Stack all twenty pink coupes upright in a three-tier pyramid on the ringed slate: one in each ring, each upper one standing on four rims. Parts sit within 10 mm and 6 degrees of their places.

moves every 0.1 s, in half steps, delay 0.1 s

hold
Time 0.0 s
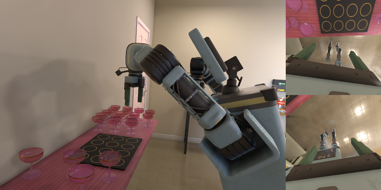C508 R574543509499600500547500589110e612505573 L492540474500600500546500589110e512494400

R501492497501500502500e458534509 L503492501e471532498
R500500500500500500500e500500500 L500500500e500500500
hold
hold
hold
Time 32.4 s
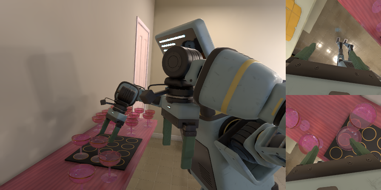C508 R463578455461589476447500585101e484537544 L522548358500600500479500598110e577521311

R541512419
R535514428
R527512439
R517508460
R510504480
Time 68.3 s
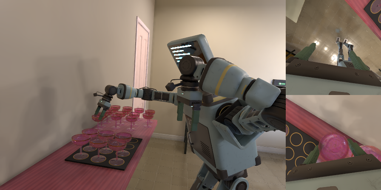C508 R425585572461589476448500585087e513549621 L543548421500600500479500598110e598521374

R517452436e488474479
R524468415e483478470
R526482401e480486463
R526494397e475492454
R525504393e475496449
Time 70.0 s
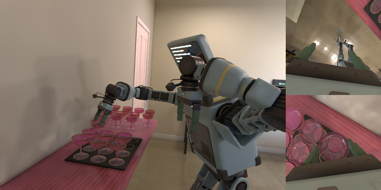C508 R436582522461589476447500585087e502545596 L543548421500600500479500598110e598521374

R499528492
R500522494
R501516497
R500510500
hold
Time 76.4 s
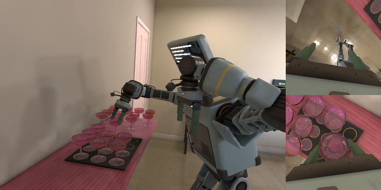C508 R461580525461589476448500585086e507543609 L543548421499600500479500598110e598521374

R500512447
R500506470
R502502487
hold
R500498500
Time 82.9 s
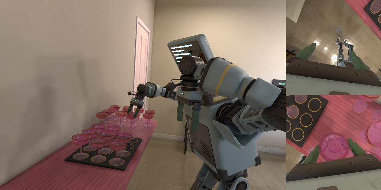C508 R483582586461589477448500585088e554548654 L543548421500600500479500598110e598521374

R505464407e423488468
R502478395e411482454
R505486392e410482445
R507494389e412484438
R505498390
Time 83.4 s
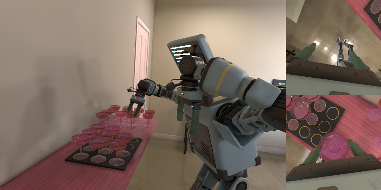C508 R484576557461589476447500585088e530543640 L543548421499600500479500598110e598520374

R503504390
R502508389
R501512391
R502516393e440494405
R500518400e450498410
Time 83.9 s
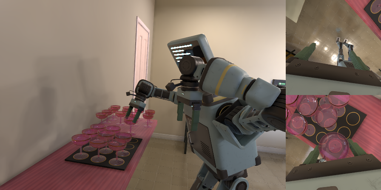C508 R484579527462589477448500585088e509542615 L543548421500600500479500598110e598521374

R500516411499500503500e461500416
R500514436e476502440
R499506462
R501504485
R501502497
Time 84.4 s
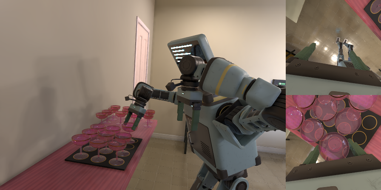C508 R484582511461589476448500585088e503542600 L543548421500600500479500598110e598521374

hold
hold
hold
R495512498
R491524493
R492528495
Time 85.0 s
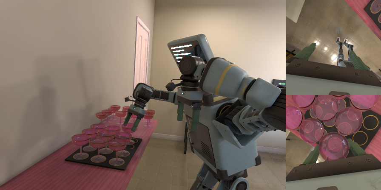C508 R482585511461589476448500585088e503544599 L543548421500600500479500598110e598521374

R496524495
R499516498
R500508500
hold
hold
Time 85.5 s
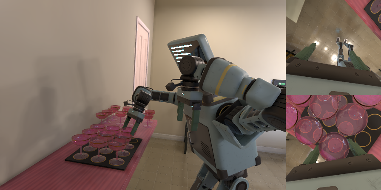C508 R482589510461589476448500585088e503546599 L543548421500600500479500598110e598521374

R500500500
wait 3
R500502500
hold
hold
R500502500500500500512
hold
hold
R500500500
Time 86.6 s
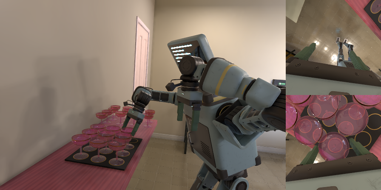C508 R482589510461589476448500585100e503546599 L543548421500600500479500598110e598521374

R503494501
R506484506
R514470516
R524458532
R529456556e521472552
R529464579
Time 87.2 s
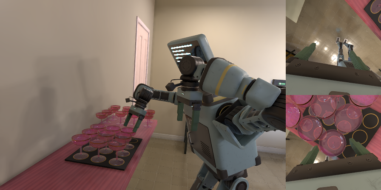C508 R486582515461589476447500585100e505541606 L543548421500600500479500598110e598521374

R521472594
R513478602
R508484604
R506490604
R503494603
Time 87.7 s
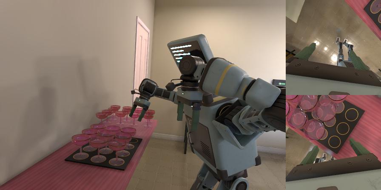C508 R491575542461589476447500585100e522542632 L543548421499600500479500598110e598521374

R499498604
R498504605501500497500
R498508605
R498512605
R498512605
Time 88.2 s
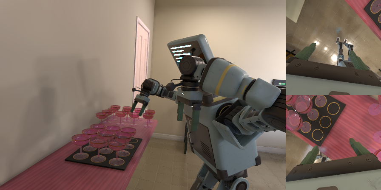C508 R491576571462589476447500585100e549546652 L543548421500600500479500598110e598521374

R497512603
R497514603500500500500
R497514603e581510519
R497514603e572512512
R497512599e560506506
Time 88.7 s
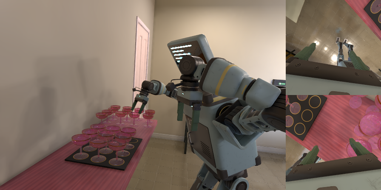C508 R491580600461589476447500585100e573549658 L543548421500600500479500598110e598521374

R498512590e548506504
R498508571
R498506547
R499504526
hold
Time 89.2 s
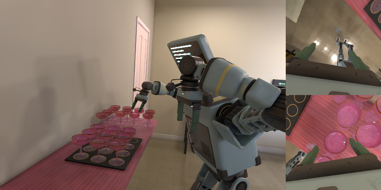C508 R491582620461589476447500585100e582549659 L543548421500600500479500598110e598521374

hold
hold
hold
hold
R494514496
R488530490
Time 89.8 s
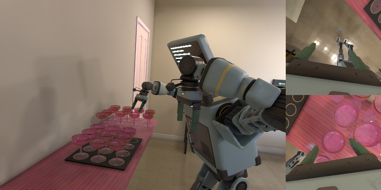C508 R490583620461589476448500585100e582549659 L543548421499600500479500598110e598521374

R485534488
R488532490
R492524495
R494514496500500500481
R497506499
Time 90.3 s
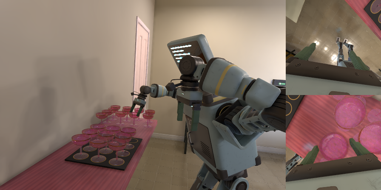C508 R487591618461589476448500585093e579549658 L543548421500600500479500598110e598521374

R497504499
hold
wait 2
R497490499
R496476495
R489456483
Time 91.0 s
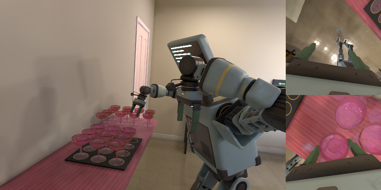C508 R486589618461589476448500585088e578549658 L543548421500600500479500598110e598521374

R481446466
R470450445
R456458426
R450472416
R448482410
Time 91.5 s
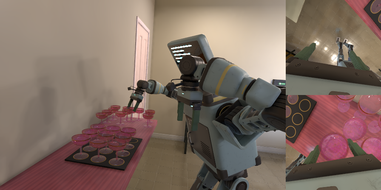C508 R478577604462589476448500585088e559547655 L543548421500600500479500598110e598521374

R448488408
R448494408e411488460
R446500411
R445502412
R446512411
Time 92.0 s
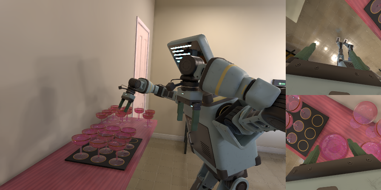C508 R463575579462589476447500585088e534545643 L543548421499600500479500598110e598521374

R445516412
R445518412
R445518413
R451518422
R456516431e456498437
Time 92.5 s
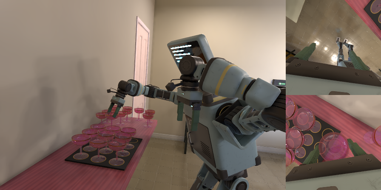C508 R447580554462589476447500585088e514546623 L543548421500600500479500598110e598521374

R470510451
R481504471
R491504488
R499500498
hold
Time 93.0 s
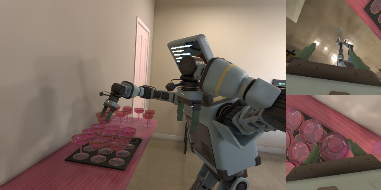C508 R441582545462589476448500585088e510545616 L543548421500600500479500598110e598521374

hold
hold
R501512496
R499524492
R500528494
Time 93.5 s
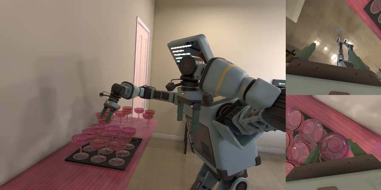C508 R441584544462589476447500585088e510547616 L543548421500600500479500598110e598521374

R501522496
R501514497
R500508500
R500504500
hold
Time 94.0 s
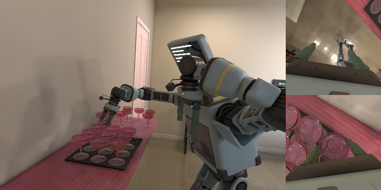C508 R441588543462589476448500585088e510548616 L543548421500600500479500598110e598521374

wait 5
R499502498500500500513
hold
hold
hold
R503494503
R509484507
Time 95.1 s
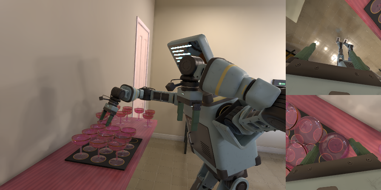C508 R441588543462589476447500585101e510548616 L543548421500600500479500598110e598521374

R516468522
R528456543
R537456567
R540468588e553486570
R538480599e563492575
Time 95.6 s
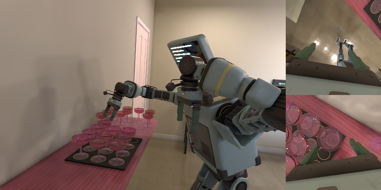C508 R448579555461589476448500585101e518545628 L543548421500600500479500598110e598521374

R531486604e566500570
R527492605e567504563
R524494606
R520500608
R520510608
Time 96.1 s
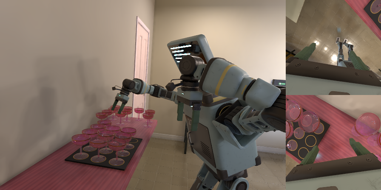C508 R457576584461589476447500585101e537546645 L543548421499600500479500598110e598521374

R518512608
R517516606
R515516601
R513516595
R512514574
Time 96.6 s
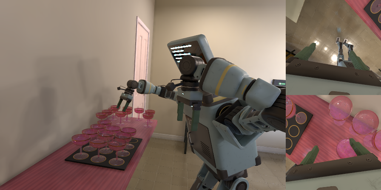C508 R462580613461589476447500585101e554548654 L543548421500600500479500598110e598521374

R507510549
R503506526
hold
hold
hold
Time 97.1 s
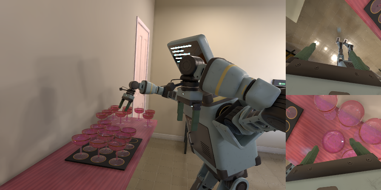C508 R464582623461589476448500585101e557548655 L543548421500600500479500598110e598521374

hold
hold
R494514496
R487528492
R484534491
R486532490
